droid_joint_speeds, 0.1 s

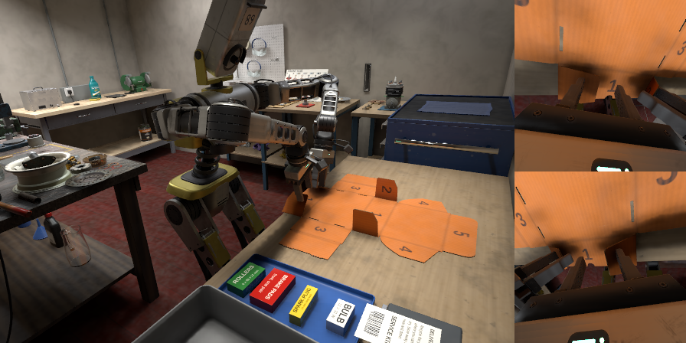R joints 99 21 -111 115 -91 53 -86, 344 20 62, 1 29 -96, -2 -96 -29, 56. L joints 95 53 -113 125 -92 55 -111, 345 128 44, 0 -32 -95, -1 -95 32, 56. Torso joints 368. Base. Camera 743 -816 508, -53 76 -37, 83 55 -6

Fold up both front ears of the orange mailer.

[0.39, 0.10, 0.15, 0.08, 0.40, 0.48, 0.28, 0.49, 0.26, 0.14, 0.14, 0.13, 0.25, 0.34, -0.03, 0.49, 0.000, 0.000, 0.000, 0.00]
